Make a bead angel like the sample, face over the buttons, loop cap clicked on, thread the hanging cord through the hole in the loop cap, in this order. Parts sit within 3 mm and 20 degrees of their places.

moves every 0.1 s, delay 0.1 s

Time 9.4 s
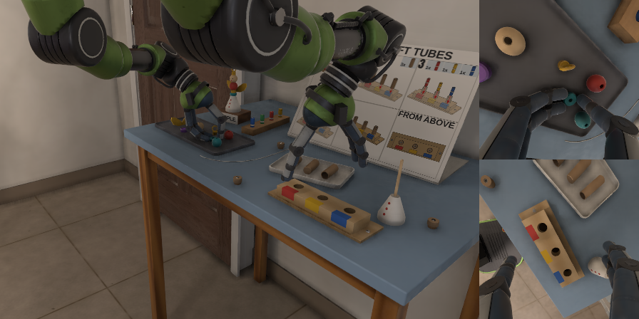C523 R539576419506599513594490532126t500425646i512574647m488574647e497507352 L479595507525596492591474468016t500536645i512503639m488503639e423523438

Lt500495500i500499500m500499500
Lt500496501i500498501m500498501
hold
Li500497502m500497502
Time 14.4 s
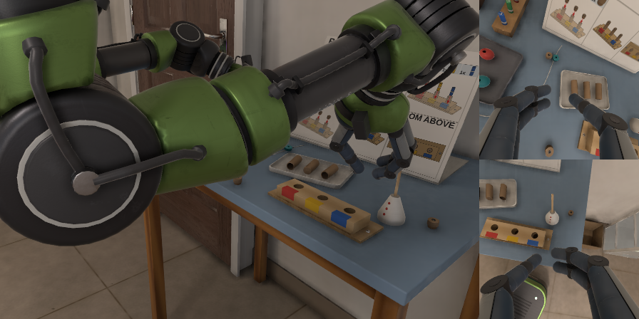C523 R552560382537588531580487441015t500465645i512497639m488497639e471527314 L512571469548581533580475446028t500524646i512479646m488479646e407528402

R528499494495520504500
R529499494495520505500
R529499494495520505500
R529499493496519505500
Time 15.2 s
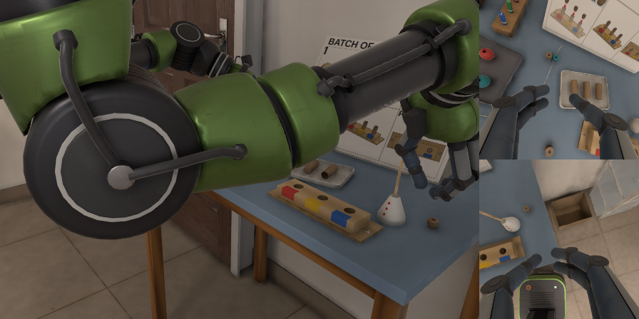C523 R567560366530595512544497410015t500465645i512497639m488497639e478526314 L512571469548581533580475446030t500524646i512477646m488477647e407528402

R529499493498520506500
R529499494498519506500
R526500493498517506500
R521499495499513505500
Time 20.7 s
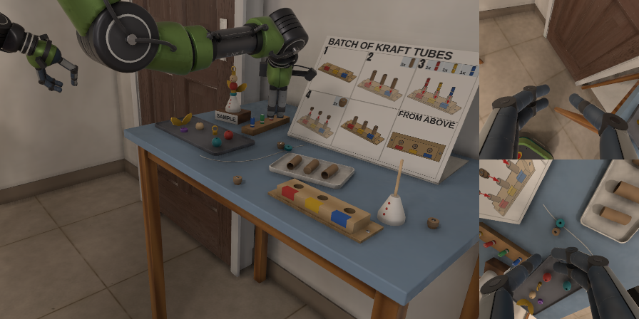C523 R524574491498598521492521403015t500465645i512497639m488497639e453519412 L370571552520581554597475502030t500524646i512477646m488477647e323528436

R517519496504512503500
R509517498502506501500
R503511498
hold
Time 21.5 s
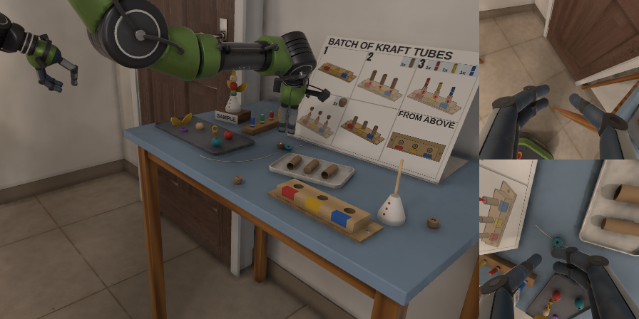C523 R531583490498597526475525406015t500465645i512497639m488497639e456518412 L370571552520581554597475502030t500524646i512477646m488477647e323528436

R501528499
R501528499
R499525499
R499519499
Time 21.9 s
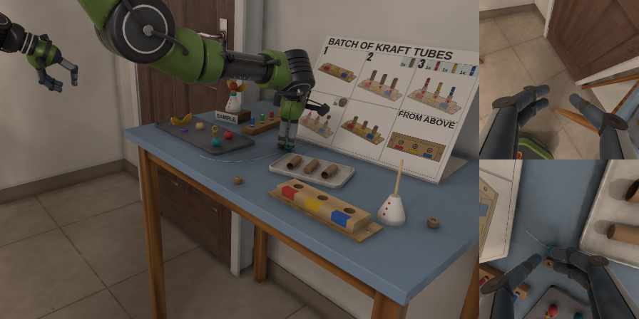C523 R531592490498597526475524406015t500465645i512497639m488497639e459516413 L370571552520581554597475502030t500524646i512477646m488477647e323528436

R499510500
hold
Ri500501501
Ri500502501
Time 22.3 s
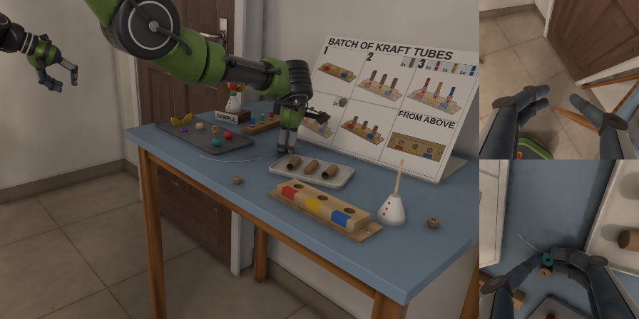C523 R531596490498597526475525406015t500465645i512497638m488497639e460515415 L370571552520581555597475502030t500524646i512477646m488477647e323528436

Ri500503502
hold
Ri500504502
hold
Ri500505502
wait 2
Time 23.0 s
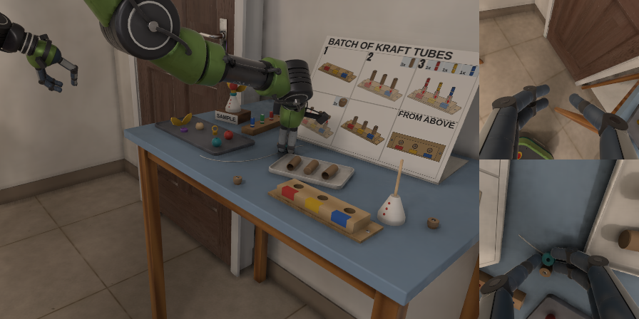C523 R531596490498597526475525406015t500465645i512497639m488497639e460515415 L370571552520581554597475502030t500524646i512477646m488477647e323528436

Rt500505500i500503502
Rt500504501i500502502
Rt500504500i500501501
Rt500504501i500500501
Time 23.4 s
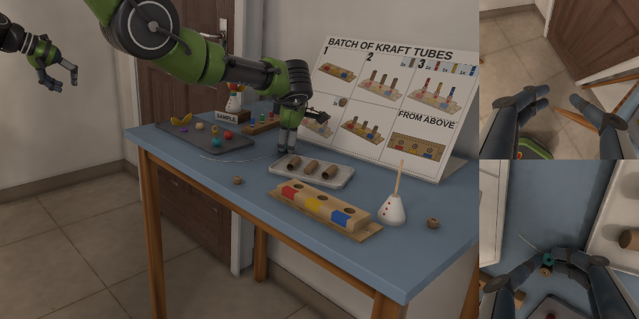C523 R531596490498597526475525406013t500468646i512498639m488497639e460515415 L370571552520581554597475502030t500524646i512477646m488477647e323528436

hold
Ri500499500
Ri500498500
Ri500498499
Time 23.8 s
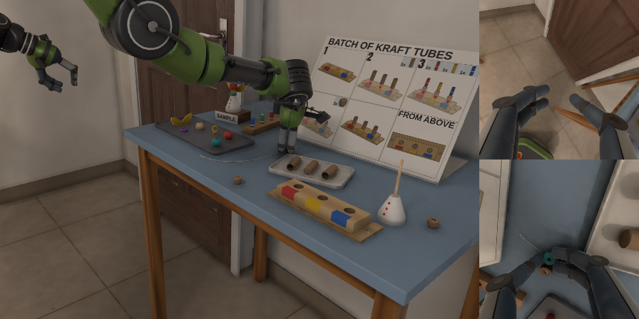C523 R531596490498596526475525407012t500468647i512498639m488497639e460515415 L370571552520581554597475502030t500524646i512477646m488477647e323528436

Ri500498499
Ri500498498
hold
Ri500499499
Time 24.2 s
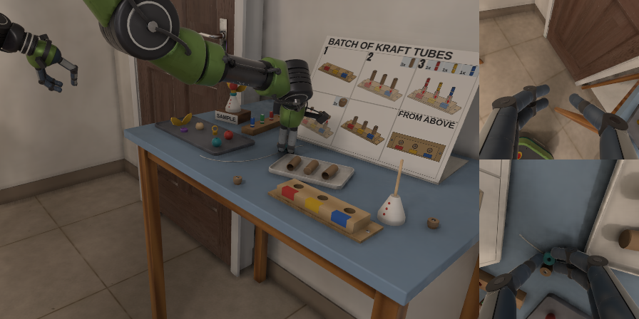C523 R531596490498596526475525407012t500468647i512497639m488497639e460515415 L370571552520581554597475502030t500524646i512477646m488477647e323528436

Ri500500499
R499500499i500501500m500500501
R499496499m500501501
R499492498
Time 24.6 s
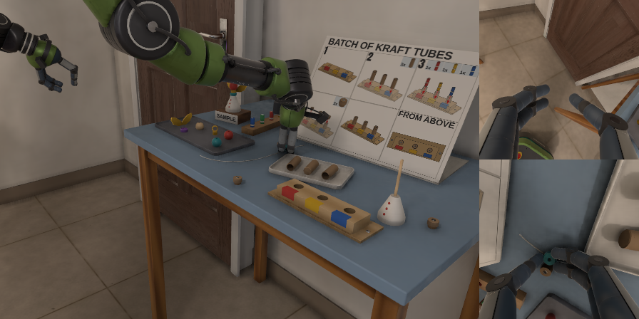C523 R531596490498596526475525407012t500469647i512498639m488498640e460515414 L370571552520581554597475502030t500524646i512477646m488477647e323528436

R500486499i500500501
R501483499t500503500m500499499
R501482499i500498500m500498498
R500484499m500497498
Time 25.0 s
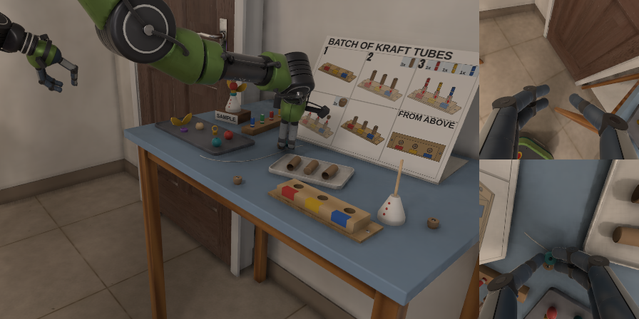C523 R531591489498597526475525406011t500470647i512499640m488499640e458516413 L370571552520581554597475502030t500524646i512477646m488477647e323528436

R499489499t500503500i500496498
Rm500496498
hold
hold
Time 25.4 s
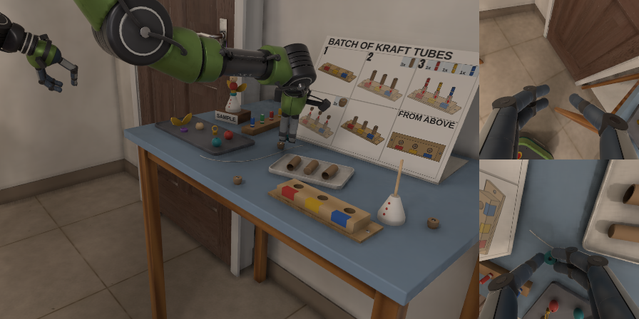C523 R531588489498597526475525406011t500470647i512497639m488498639e458517413 L370571552520581554597475502030t500524646i512477646m488477647e323528436

R501491496500501498500
R503483492499502495500
R505479484496504490500
R506480478494506485500
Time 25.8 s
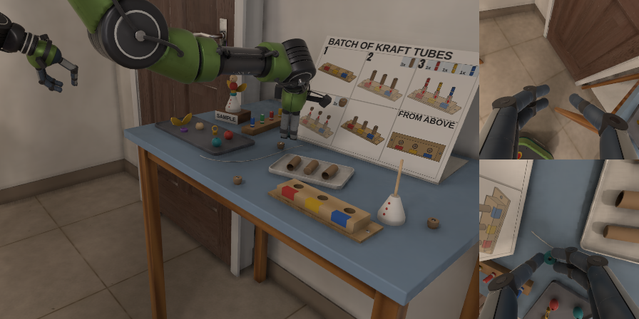C523 R532585488502597525474525407011t500470648i512497639m488498639e456518412 L370571552520581554597475502030t500524646i512477646m488477647e323528436

R507483473493507481500
R509485470492508480500
R510487467492508480500
R512489465491508480500
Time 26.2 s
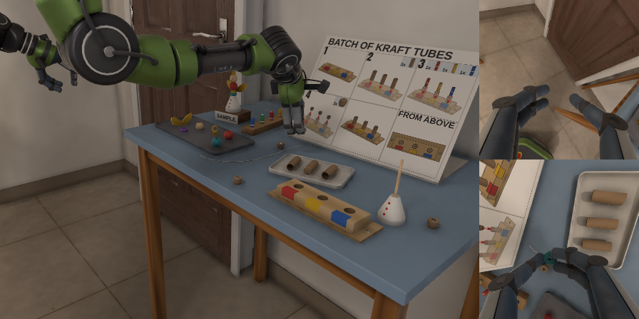C523 R537578476528595514471523407011t500470648i512497639m488497639e444524404 L370571552520581554597475502030t500524646i512477646m488477647e323528436

R513490461491508480500
R516489456491509480500
R518487450491509482500
R521485445491509486500
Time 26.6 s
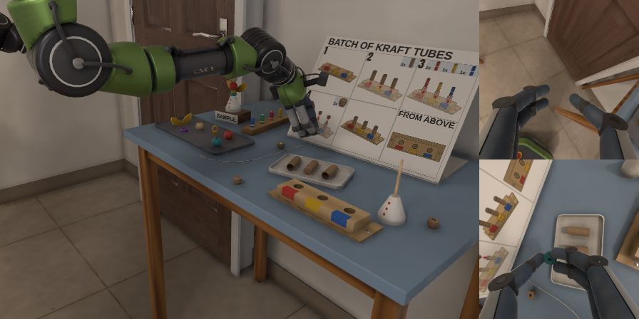C523 R542575463549587502467521408011t500470648i512497639m488497639e437526400 L370571552520581554597475502030t500524646i512477646m488477647e323528437

R523484441493507492500
R524484439495506498500
R525483439499505505500
R525483440502504512500
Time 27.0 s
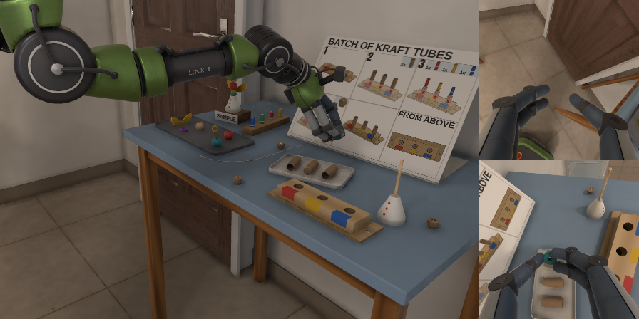C523 R551570442555583491461517410011t500470648i512497639m488497639e434527395 L370571552520581554597475502030t500524646i512477646m488477647e323528437

R524483442505503517500
R523484445506502520500
R520487451507501520500
R517490457507501518500
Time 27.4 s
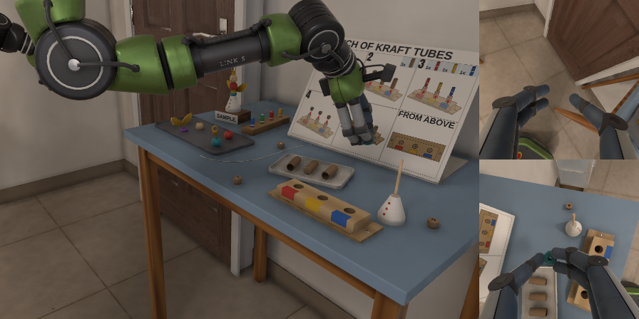C523 R559564422537593495455513412010t500470648i512497639m488497639e444525394 L370571552520581554597475502030t500524646i512477646m488477647e323528437

R513494467506501514500
R509497476504501510500
R504500487
R501500494501500503500
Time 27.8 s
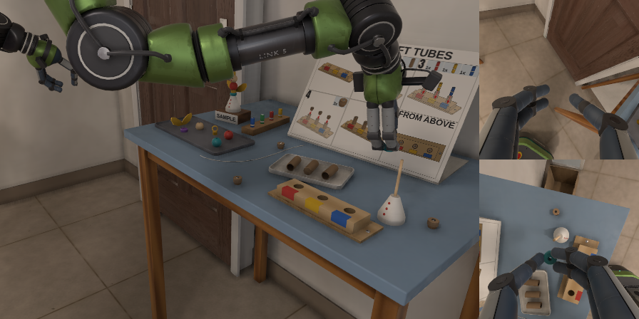C523 R564563411521598501452511413010t500470648i512497639m488497639e457521390 L370570552520581555597475502030t500524646i512477646m488477647e323528437

hold
hold
hold
R505498496500500501500
R510499493500500503500
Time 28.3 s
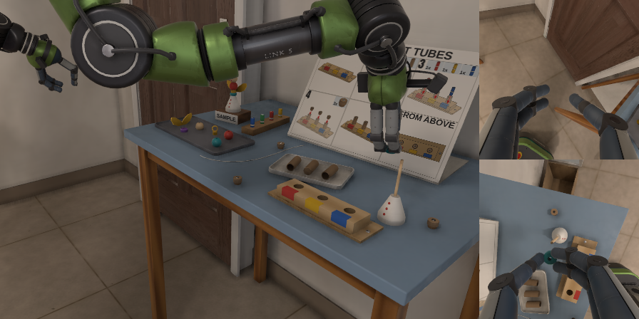C523 R564563410519598502452511413010t500470648i512497639m488497639e460520390 L370571552520581555597475502030t500524646i512477646m488477647e323528437

R512502491
R509506493501500502500
R505508495
R502507498
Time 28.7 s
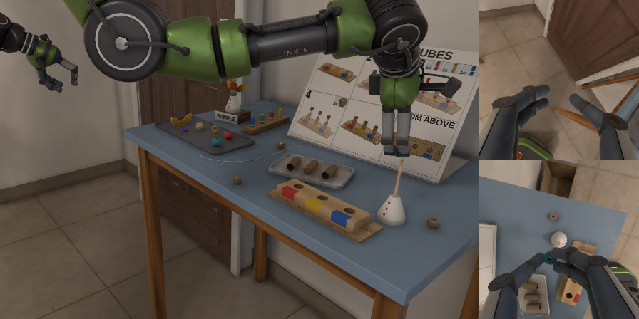C523 R568564408516599502451510413010t500470648i512497639m488497639e464517389 L370571552520581555597475502030t500524646i512477646m488477647e323528437

R499504499
hold
hold
hold
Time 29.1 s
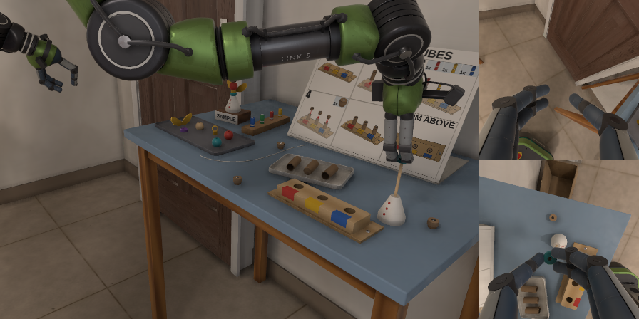C523 R569567408516599502451510413010t500470648i512497639m488497639e465517389 L370571552520581555597475502030t500524646i512477646m488477647e323528437

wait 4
R498498500
hold
hold
hold
R499506500
R499514500
R499524500
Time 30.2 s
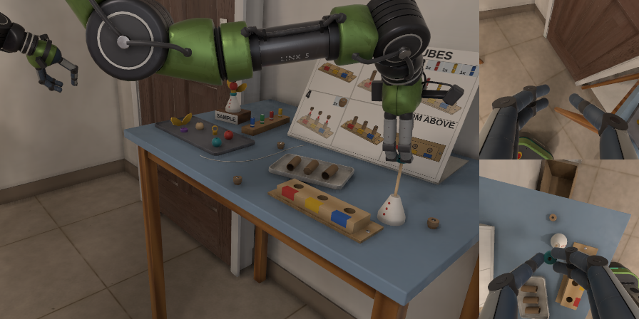C523 R568567408516599502451510413010t500470648i512497639m488497639e464517389 L370571552520581555597475502030t500524646i512477646m488477647e323528437

R499528500
R499529499
R499525499500500500500
R498520499
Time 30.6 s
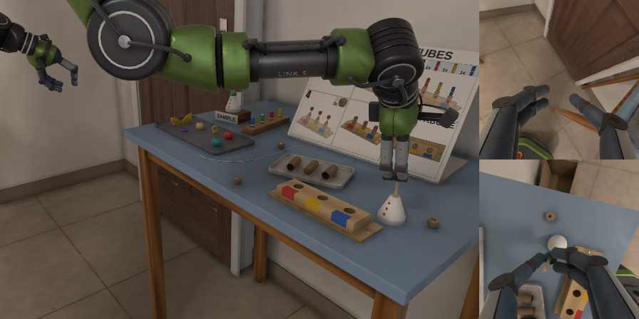C523 R569577408516599502451510413010t500470648i512497639m488497639e465517389 L370571552520581555597475502030t500524646i512477646m488477647e323528437

R498514500
R498508500
hold
hold
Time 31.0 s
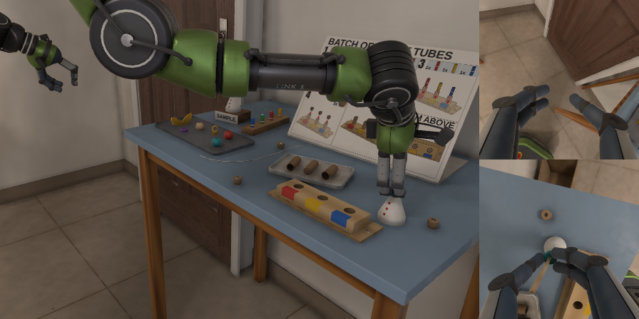C523 R568583408516599502451510413010t500470648i512497639m488497639e466517389 L370571552520581555597475502030t500524646i512477646m488477647e323528437

hold
Rt500502500i500500499m500501500
Rt500501500i500499500m500500501
Rt500498500i500502500m500501500
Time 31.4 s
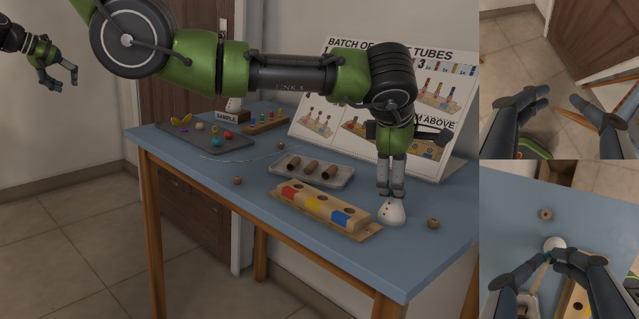C523 R568583408516599502451510413011t500469648i512497639m488497639e465517389 L370571552520581555597475502030t500524646i512477646m488477647e323528437

Rt500497499i500503500m500503500
Rt500495499i500504500m500504500
Rt500498500i500510503m500511503
Rt500503499i500517505m500517505
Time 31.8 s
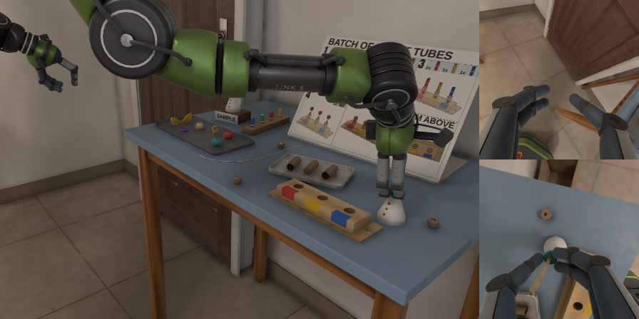C523 R568583408516599502451510413016t500467647i512500639m488500639e465517389 L370571552520581555597475502030t500524646i512477646m488477647e323528437

Rt500508499i500518506m500517506
Rt500509499i500514504m500513504
Rm500508502
Ri500504501m500504501
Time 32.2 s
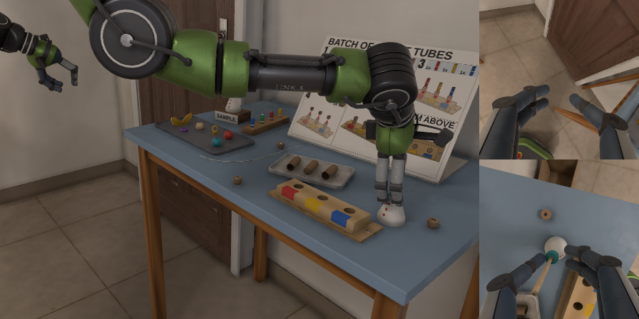C523 R568583408516599502451510413029t500473646i512519645m488519645e465517389 L370571552520581555597475502030t500524646i512477646m488477647e323528437

hold
R499495500m500501501
R499488500
R499479500
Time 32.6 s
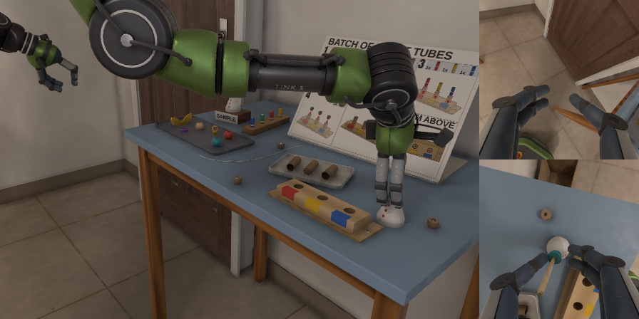C523 R568583408516599502451510413029t500475646i512521646m488521646e465517389 L370571552520581555597475502030t500524646i512477646m488477647e323528437

R499470500
R499465499i500501500m500501500
R499463499
R499465499
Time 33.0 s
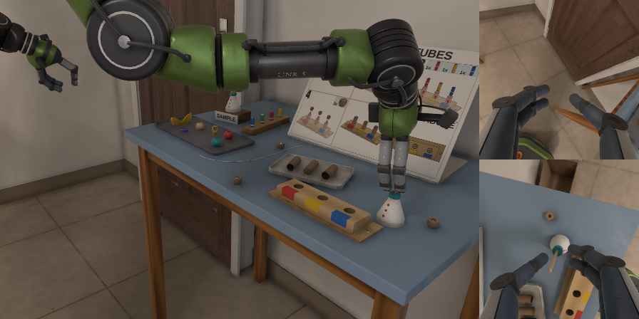C523 R568574408516599502451510413030t500475646i512522646m488522646e465517389 L370571552520581555597475502030t500524646i512477646m488477647e323528437

R499468500t500501499
R499476500
hold
hold
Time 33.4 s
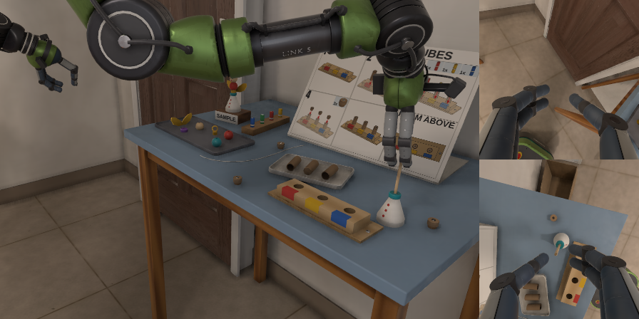C523 R569563408516599502451510413029t500476645i512522646m488523646e465517389 L370571552520581555597475502030t500524646i512477646m488477647e323528437

hold
R492499508499498498500t500503500i500497500m500496500
R484499518498496496500t500502500i500499500m500498500
R474500531496493494500t500505499i500496499m500496499
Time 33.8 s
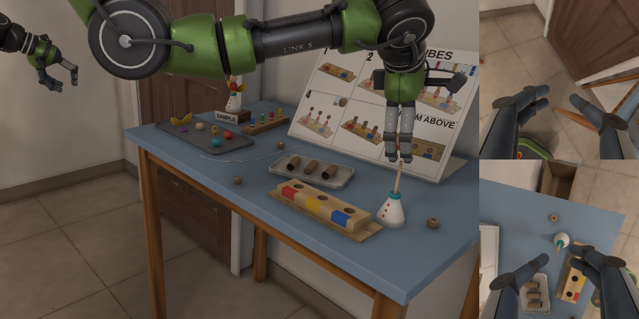C523 R568562408516599502452510413028t500477645i512522646m488522646e464517389 L370571552520581555597475502030t500524646i512477646m488477647e323528437

R467500539495491492500t500500501i500500501m500499500
R461501546494489490500t500503499i500498499m500497499
R459502549495487489500t500500501i500499501m500500501
R458502551495487489500t500503500i500498500m500499500
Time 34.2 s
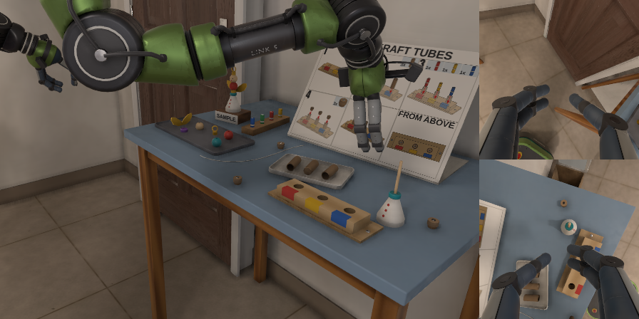C523 R558562421525597499462509408023t500479645i512520646m488519646e452522393 L370571552520581555597475502030t500524646i512477646m488477647e323528437

R458502551496487490500t500500501i500500501m500501501
R457502551497487490500
R457502550497487490500t500499500
R458502550498487490500
